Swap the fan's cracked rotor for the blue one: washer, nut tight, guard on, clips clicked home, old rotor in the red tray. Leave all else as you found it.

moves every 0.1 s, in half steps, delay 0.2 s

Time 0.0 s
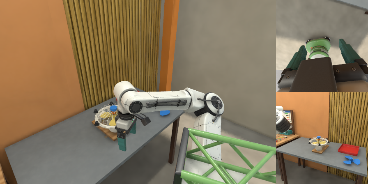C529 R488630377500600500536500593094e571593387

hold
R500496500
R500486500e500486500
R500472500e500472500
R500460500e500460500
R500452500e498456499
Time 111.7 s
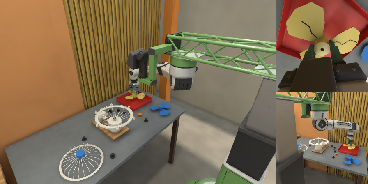C529 R489698600500600500599500488042e550614551

R501554499
R503544500
R500532500
R500516500500500500517
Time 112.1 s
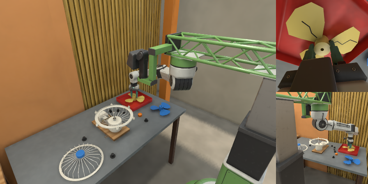C529 R489709600500600500599500488042e546620549

hold
hold
hold
hold
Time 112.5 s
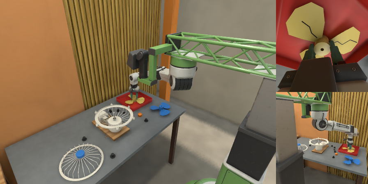C529 R489711600500600500599500488043e545622548

R500500500
hold
hold
hold
hold
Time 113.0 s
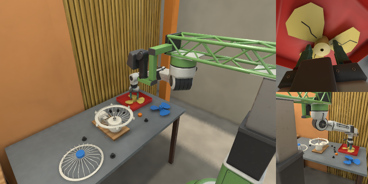C529 R489711600500600500599500488059e545622548

R500466500
R506436497
R533432482
R561448462
R582468449500500500500
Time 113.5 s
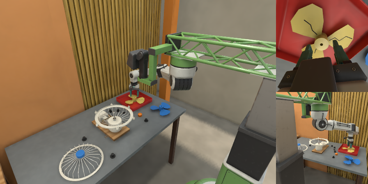C529 R491701599500600500599500488059e553615551

R590484443
R595496442
R595502442
R593504441497498500500
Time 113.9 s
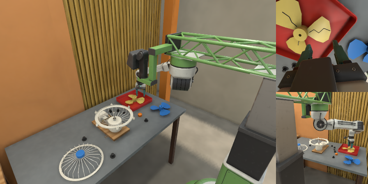C529 R510697588500600501599500488059e577607551

R595504442
R595504442
R595504442
R593506443
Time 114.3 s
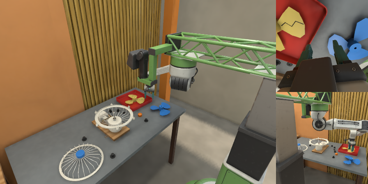C529 R530698575500600500599500489059e598603545

R591508446
R579514452
R565518460
R537512477
